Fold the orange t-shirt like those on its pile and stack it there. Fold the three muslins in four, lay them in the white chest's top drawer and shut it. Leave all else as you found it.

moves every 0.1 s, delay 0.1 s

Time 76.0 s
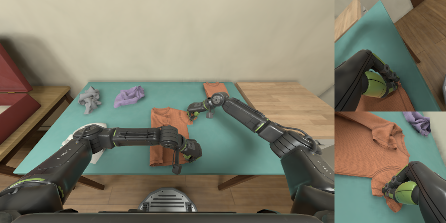C548 R537638363500600501411500545000t515547624i524548625m506547624r490540561l479540555e601588291 L527638301500600500400500495000t514464625i525454624m507451627r490460562l479460556e427596302 E500548

Rl500500498 Lr500500497l500500498
Rr500501497l500500498 L499502500t506461481i494514493l500499498
R499502499l500501498 Li495516492r500499497l500499498
Rl500501498 L499501499l500499498
Rr499501498 Ll500499498
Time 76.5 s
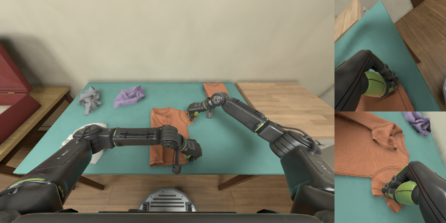C548 R537638363500600501411500545000t515547624i524548625m506547624r490541558l479541552e601588292 L527638301500600500400500495000t514463625i523452625m507450627r491459558l479459553e427596302 E500548

Rl500501499 Lr499499499
R499501498r499501499 Lr499499499
Rr500502499
Lr500499499
R500501499
Lr500498499
hold
R499500499
R498495499499499499500 L498500500500500499500
R497489499499498498500 L498498500500500498500
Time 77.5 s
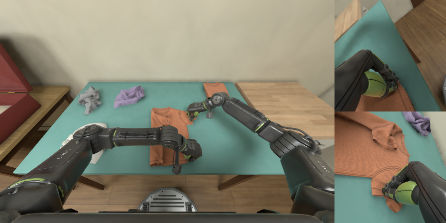C548 R537638363500600501411500545000t515547624i524548625m506547624r490543556l478542551e601588291 L527638301500600500400500494000t514463625i523453625m507450627r490457556l478458551e427596302 E500548

R494482499499496498500 L497495499500500496500
R491478499499495497500 L496493499500500495500
R489477500498495496500 L495493499500500496500
R489479500498495496500 L495493499500500496500
R488481500498495496500 L495493499500500495500
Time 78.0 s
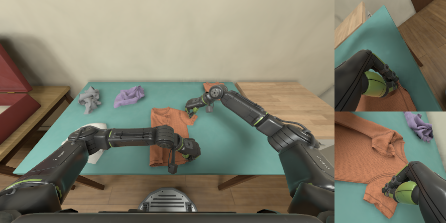C548 R534630362505600498408506538000t515547624i524548625m506547624r490543556l478542551e598583296 L526636301507600500400507495000t514463625i523453625m507450627r490457556l478458551e423596301 E500548

R486483499498495496500t500496500i500502500m501504501r500499503l501499502 L495493499501500494500
R482484499499495496500r500498506l501498505 L493493499501500494500
R481484500499495495500r500498507l501498506 L492493499500500494500
R479485500498495494500t501511495i498494498m499496498r500500501l500500501 L492493499500500494500
R477487499498495494500r500500497l500500498 L491494499500500494500
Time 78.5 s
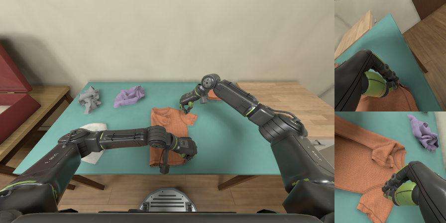C548 R527621363514599496405514529000t516544624i524551625m506549624r490541561l479540555e591578303 L524632301517599501402517495000t514463625i523453625m507450627r490457556l478458551e416597297 E500548

R477490499499495495500t501503498i500498499m499500500r500500497 L491495498500500494500
R477492499499495495500t501500499i500499499m500501501r500501497l500501498 L491497498501500494500
R477497499499496494500r500501500l500501500 L492499498501500493500
R477501499499496494500m500501501r500500501l500500501 L492500499500500493500
R477504498499496495500t500502499 L491501499500500493500
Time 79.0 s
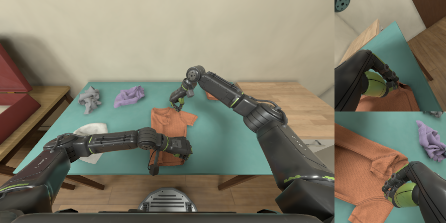C548 R515616363525597495405525520000t516544623i525551625m505549624r490542558l478541553e578574310 L520631300529596502404529495000t514463625i523453625m507450627r490457556l478458551e408597292 E500548

R477506498499496495500 L491502499500500493500
R478508498499496494500r500500501 L491502498500500493500
R479509498500496494500 L492503498500500493500
R480511498500496495500 L492503498501500493500
R482511498500496495500i500499500 L493503498501500493500
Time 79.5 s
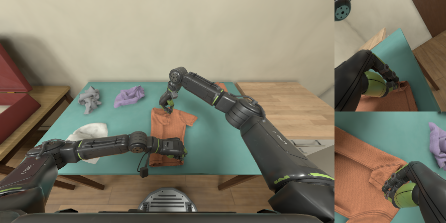C548 R503620362536593495408536512000t516544623i525551625m505549625r490541560l478540554e563572314 L515632300542591502409542495000t514463625i523453625m507450627r490457556l478458551e399596286 E500548

R483513498500497494500 L494504498500500493500
R485514498500497494500e473496501 L494505499500500493500
R486517498500496495500t500501499e474496500 L495505498500500493500e493495497
R487517498500497495500e474497498 L495506499501500494500e494499494
R491515497500498496500e478500497 L496505499501500496500e496505491
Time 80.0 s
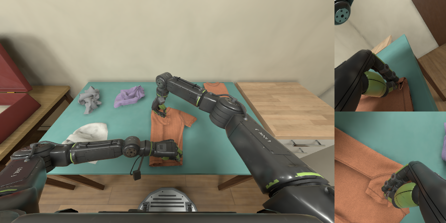C548 R494628362546589497411546505000t516544623i525551626m505549625r490541560l478540554e548571314 L512634300554584502416554495000t514463625i523453625m507450627r490457556l478458551e394594283 E500548

R495510498500498497500 L498503499500500497500
R499505499t501510498i498493498m499496499l501500501
Rt502522493i496487495m499490496l501500500
R501499499t504533485i493482492m499485492r500500499l500500499 L501499499501500500500
Rt504532484i492483492r500501497l500501498
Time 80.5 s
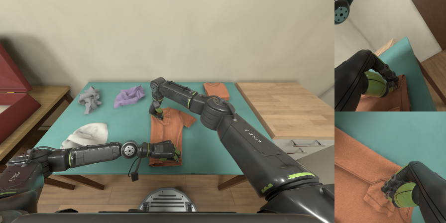C548 R491634362551586498414551503000t515546623i526549625m503547624r490541560l479540555e541572313 L511636300558582503419558495000t514463625i523453625m507450627r490457556l478458551e393596279 E500548

Rt504523487i493486493m500492494l500501498 L501499498
Rt504520489r500501497l500501498
Ri493484492m499494496r499501498l500501498
hold
Rt500485504i500503500m501512505r500499502l501499502
R502499499t500485505m500512505r500498505l501498505 L502499499
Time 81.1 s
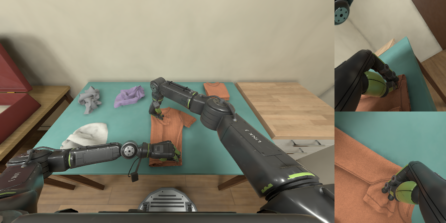C548 R491634362551586498414551503000t515557620i524548625m505540620r490543556l478542551e541572313 L511636300558581503419558496000t514463625i523453625m507450627r490457556l478458551e393596279 E500548

R503499499i501503499m500512504r500498507l501498506 L503500498
Rt499490504i501501499m499510503r500499504l500499503
Rr500500501 L502499499
Rt500502500i499493498m499501502
Rt502513494i496488496m499495499r500501498l500501498
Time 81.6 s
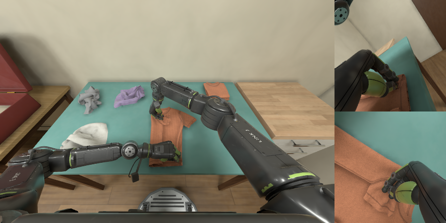C548 R491634362551586498414551503000t515557620i525549623m505544619r490541563l479540557e541572313 L511636300558582503419558496000t514463625i523453625m507450627r490457556l478458551e393596279 E500548

R503496498501501502500t502511495m500496499
R506489498501502505500t500490503i499506502m501509503r500500501l501500500
R511482498501504509500t500466506i502526504m500528506l500500502
R515477497501507512500t500456505i501533502m500536505r500501503l500500503
R519478496501509513500t500460505i501530501m501533504r500500502l500500502
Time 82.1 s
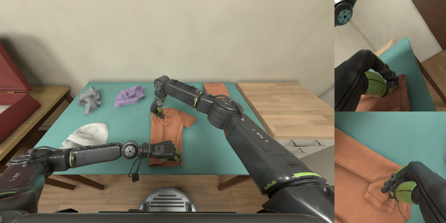C548 R493631361546589498411546505000t515558620i526547624m504544620r490541562l479540556e550572314 L512636300558581503419558496000t514463625i523453625m507450627r490457556l478458551e393596279 E500548

R521484496502510513500t500474500i498517499m502519500r500500502l500500502
R523489497502511512500t500489499i497508499
R525492497502512510500m501503500r500499501l500499501e542505489
R527494496502513509500i499501500r500499501e541504487
R529496496503514508500
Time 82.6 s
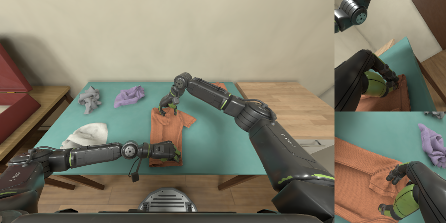C548 R504622360521598495406522526054t515513624i524582625m506582625r490541565l478540559e575574311 L511636300558582503419558496000t514463625i523453625m507450627r490457556l478458551e393596279 E500548

R528497496502513507500
R522498497501510505500l501500500
R514499498501507503500
hold
hold
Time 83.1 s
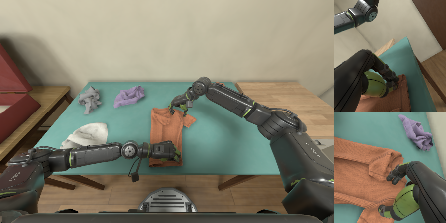C548 R516621358509600495412510546055t515512624i524582625m506582625r490540566l479539559e591577303 L511636300558582503419558496000t514463625i523453625m507450627r490457556l478458551e393596279 E500548

hold
hold
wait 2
Rt500498501i500503501m500501501r500500501
Rt500491501i499511501m500506501r500498511l500499504
Rt500483501i498515501m499515501r498508536l501499523
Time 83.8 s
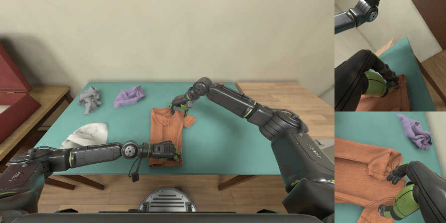C548 R516621358509600495412510546056t515511624i524582626m506583625r490540566l479539559e592577303 L511636300558582503419558496000t514463625i523453625m507450627r490457556l478458551e393596279 E500548

Rt500480499i497520498m498520500r497542554l497520545
Rt501485498m498518499r496560545l491555542
Rr497554521l491560523
Rt500496499r501527502l496544500
Rr501515498l500520493
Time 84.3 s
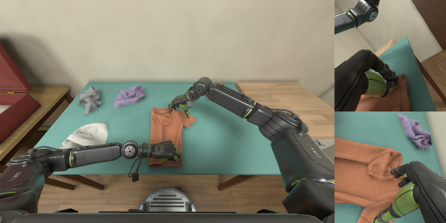C548 R516621358509600495412510546096t515489623i521605624m504605626r486592624l472584610e592577303 L511636300558582503419558496000t514463625i523453625m507450627r490457556l478458551e393596279 E500548

Rt500504501i500496501m500495500r501500498l501494502
R503499499501501500500t500512501i500489501m500488500r500492499l500488504
R506499498501502501500t500512501i500486501m500488500r500490499l500488504
R508499498501504502500t500513500i500488500m500488500r500489500l500489500
R510499498501505502500t500512500i500489500m500488500r500488500
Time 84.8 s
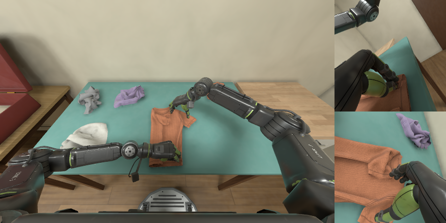C548 R517621358508600496412509548082t515498625i521595626m504596625r487595622l473585610e593577302 L511636300558582503419558496000t514463625i523453625m507450627r490457556l478458551e393596279 E500548

R511500498501504502500t500513500i500489500m500488500r500488500
R510501498502504502500t500512500i500489500m500488500r500488500l500493499
R510501498502504502500t500511500i500489500m500488500r500488500l500495500
R510501498501504502500t500510500i500488500m500488500r500489500l500494500
R510502498501504502500t500509500i500494500m500495500r500495500l500498500
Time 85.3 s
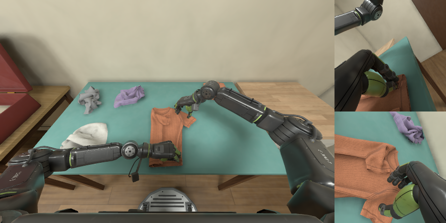C548 R522622358504600498417504555048t515515624i521578626m504578625r487577622l473574609e599578298 L511636300558582503419558496000t514463625i523453625m507450627r490457556l478458551e393596279 E500548

R509502498501504501500t500503500i500495500m500495500r500497500
R509502498501504501500t500503500
R509502498501503501500t500504499i500495499
R509503498501503501500t500502500i500499500
R508503498501503501500
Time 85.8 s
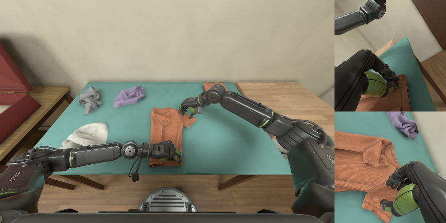C548 R528623357501600500421501561031t515524624i521569625m504570625r487571622l472572609e604579294 L511636300558582503419558496000t514463625i523453625m507450627r490457556l478458551e393596279 E500548

R507503498500503500500
R507503499500502500500t500499500
R507503499500502500500
R507504498500502500500
R507505498500502500500
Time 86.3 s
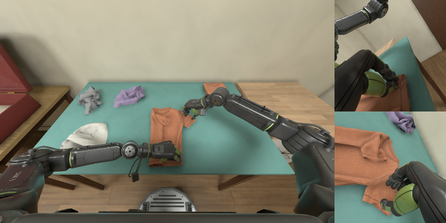C548 R532626357500600500424500565030t515524624i521569626m504569625r487571622l472572609e606580291 L511636300558582503419558496000t514463625i523453625m507450627r490457556l478458551e393596279 E500548

R506506498500502500500
R506507499500502500500
R506507499
R505505499500501500500
R503503499
